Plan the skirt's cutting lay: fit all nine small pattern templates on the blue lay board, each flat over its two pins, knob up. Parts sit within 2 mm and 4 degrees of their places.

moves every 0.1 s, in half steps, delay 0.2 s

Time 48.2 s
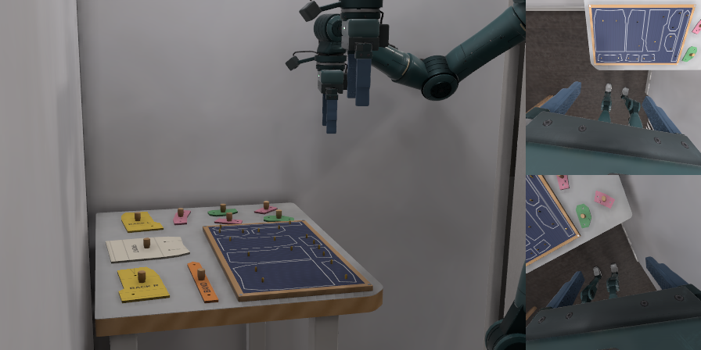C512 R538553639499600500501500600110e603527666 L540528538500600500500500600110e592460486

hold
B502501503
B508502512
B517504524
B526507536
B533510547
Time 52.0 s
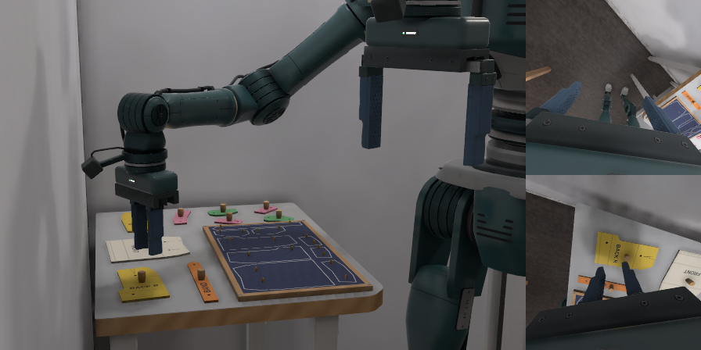C512 R455586519500600500433500575030e501530578 L541528419501600500433500574110e614460415

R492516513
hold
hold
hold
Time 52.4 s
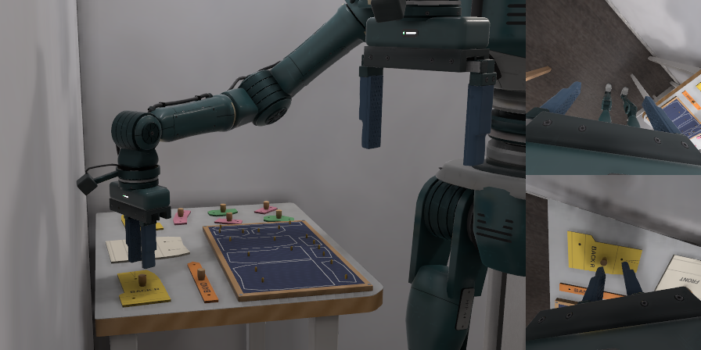C512 R452592524500600500433500575030e502530580 L541528419501600500433500574110e614460415

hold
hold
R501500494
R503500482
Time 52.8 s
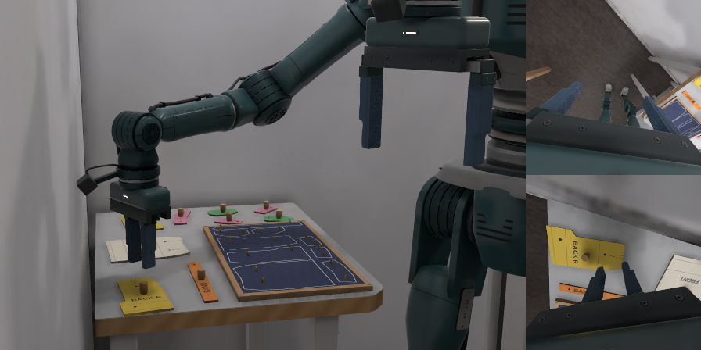C512 R452592524500600500433500575030e502531580 L541528419501600500433500574110e614460415

R505502464
R507504455
R506508462502500500500
R504514476
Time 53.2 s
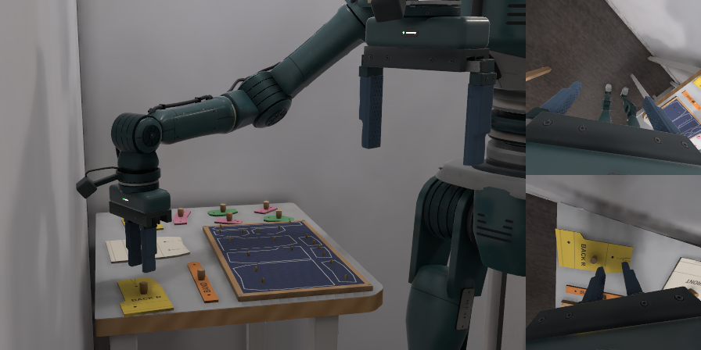C512 R453592519500600500433500575030e502531577 L541528419501600500433500574110e614460415

R502518490
R500520498
R500518498
R500522500500500500470
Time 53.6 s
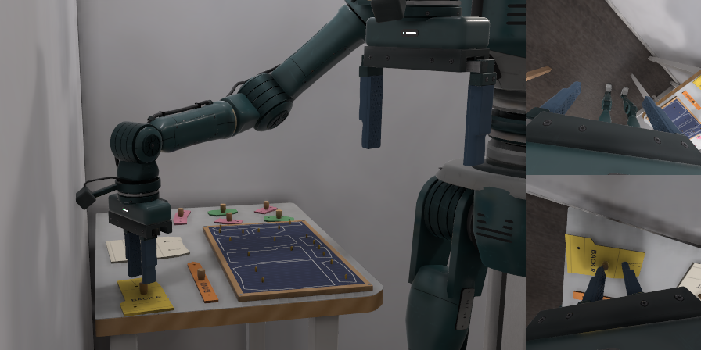C512 R453595515500600501433499575030e502531571 L541528419501600500433500574110e614460415

hold
hold
hold
hold
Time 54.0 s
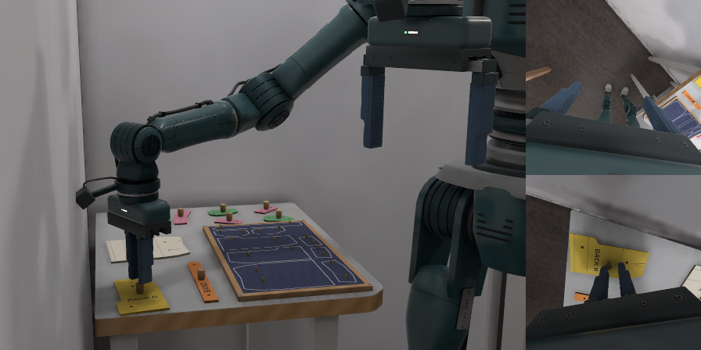C512 R453595514500600499433500574014e502531571 L541528419500600500433500574110e614460415

hold
hold
R503514507
R505504509
R508488513502504498500
